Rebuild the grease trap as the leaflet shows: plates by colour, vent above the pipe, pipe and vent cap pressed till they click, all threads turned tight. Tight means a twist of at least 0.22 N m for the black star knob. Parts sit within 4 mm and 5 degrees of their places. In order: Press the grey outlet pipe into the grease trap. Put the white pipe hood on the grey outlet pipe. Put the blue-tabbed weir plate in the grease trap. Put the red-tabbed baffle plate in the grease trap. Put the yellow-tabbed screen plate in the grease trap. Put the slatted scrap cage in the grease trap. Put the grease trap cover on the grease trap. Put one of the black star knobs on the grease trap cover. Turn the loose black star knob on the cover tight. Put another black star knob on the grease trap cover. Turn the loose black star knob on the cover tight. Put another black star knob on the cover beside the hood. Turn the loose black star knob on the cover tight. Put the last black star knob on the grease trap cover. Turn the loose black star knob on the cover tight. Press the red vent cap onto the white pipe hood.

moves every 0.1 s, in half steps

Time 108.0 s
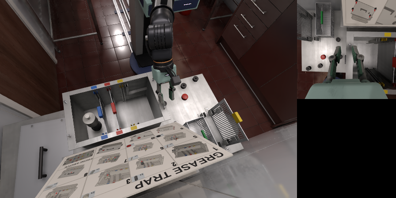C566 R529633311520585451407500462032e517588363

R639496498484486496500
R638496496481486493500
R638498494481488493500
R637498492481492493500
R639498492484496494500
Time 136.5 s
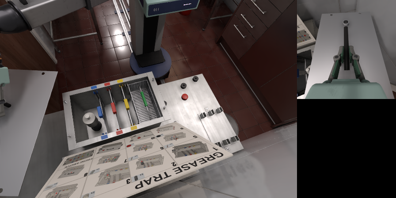C566 R394613287496559420400500505013e410584351

R598440561498540499500
R613464555498544499500
R621486547498544501500
R627500543498544501500
R628506541498544501500
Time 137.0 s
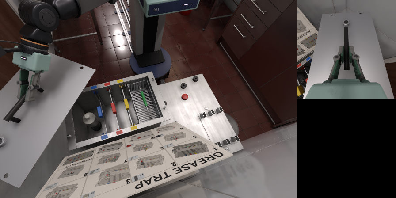C566 R419609299469559426408500538013e446578362

R630506540498544501500
R630506540498544501500
R630506540498544501500
R630508540498544499500
R627508539498544499500
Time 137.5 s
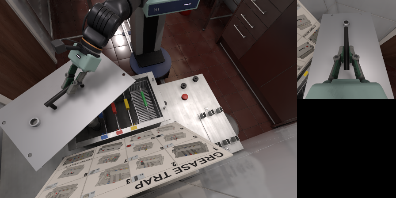C566 R447611307445559441426500568013e483581365

R623514530498544501500
R618520519498544501500
R609526504498546501500
R600532494500546500500
R590540487500542500500
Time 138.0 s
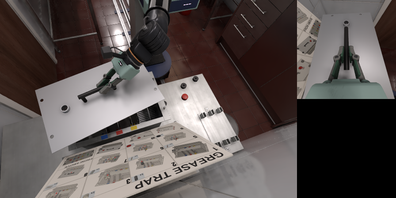C566 R470616310429559461452501587013e513585357

R576544483500536500500
R553548487500524500500
R529546494
R512534499500504500500
R504518501
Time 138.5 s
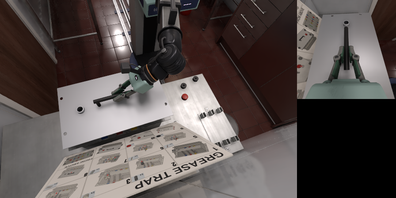C566 R480626308424559474468501595013e524594348

hold
hold
hold
R503500503499500504500
R504506505498498507500
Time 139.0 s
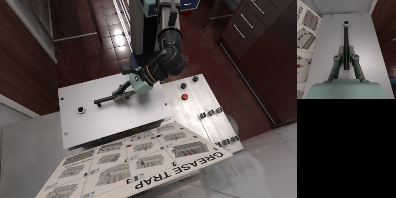C566 R481627308424559474468500595013e525595348

R503514503498498507500
R503522503
R502526501
R502524501
R501514502
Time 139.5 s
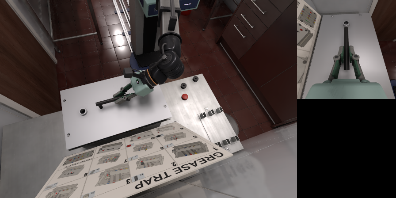C566 R481632308423557473467500594013e526600349

R501506502
hold
hold
hold
hold
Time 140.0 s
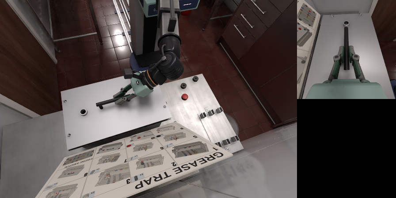C566 R481634308423557473467500594013e525601349

hold
R501494502
hold
hold
R501504502
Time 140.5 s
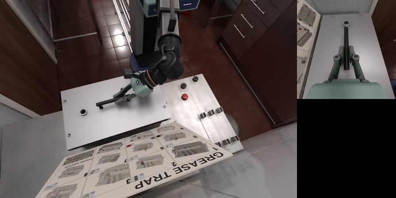C566 R481634308423557473467500594013e525601349

R501514502
R501516502
R502512501
hold
R501504502500500500521
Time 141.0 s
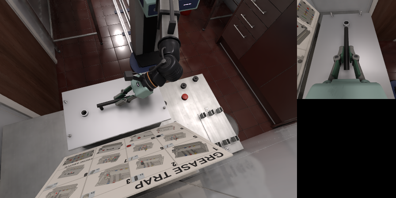C566 R481637308422557473467500594013e526604349

hold
hold
hold
hold
hold
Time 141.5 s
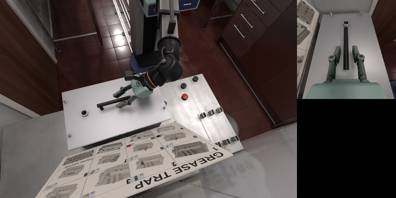C566 R481637308422557473467500594035e526604349

hold
hold
R499502498
hold
hold
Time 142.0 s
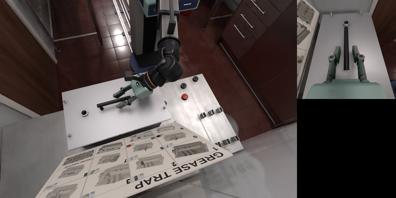C566 R481637308422557473467500594034e525604349

hold
R509478502
R518452505
R531426508505492496500
R540416509510484493500
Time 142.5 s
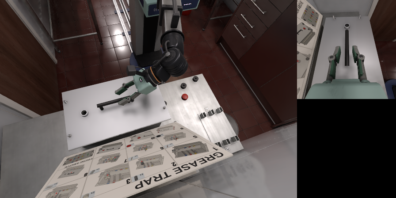C566 R484628309424558472465499594034e527598349

R543436506516474491500
R543464504520468490518
R542486501524464491500
R542494503526462490500
R549502511526460490500
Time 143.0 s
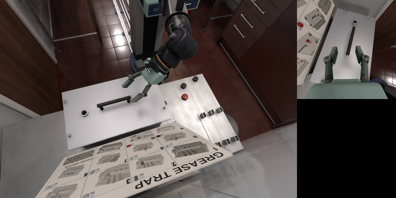C566 R494622310436569465442488581052e530586354

R555508520526460490500
R565518531527458492500
R575526543527460492500
R586538555524460491500
R595544564524460491500
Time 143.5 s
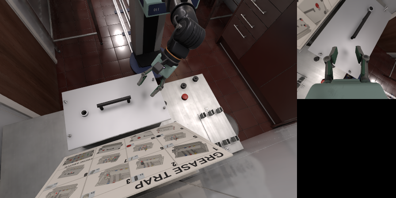C566 R507626317450578463422479559052e535585363

R601550571526460490500
R602552575527460492500
R600554574527460492500
R597556572526458495500
R592558568526458495500
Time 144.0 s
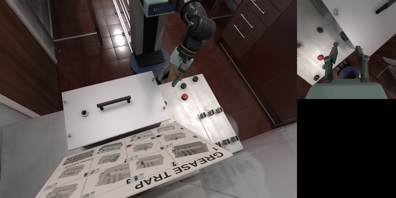C566 R529637333466588466407474528052e545590377

R586558563525458493500
R580558556525458493500
R575560553523458492500
R569562547523458492500
R563562545523458492500
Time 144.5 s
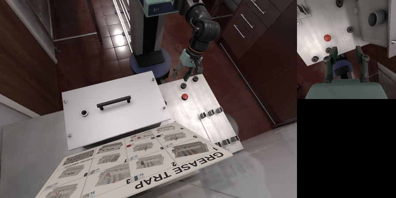C566 R548652346481595474403477489052e553598385

R557564538524458491500
R553564535524458489500
R548566530524458489500
R543566527524458489500
R538566525524460489500
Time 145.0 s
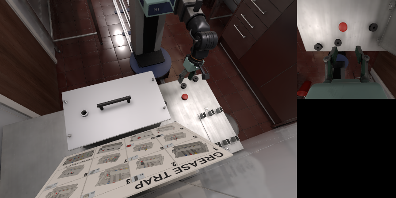C566 R559666354494599488411489456052e556608385

R533564522522462490500
R526552518519468493500
R518540514515476496500
R512524507512484497500
hold
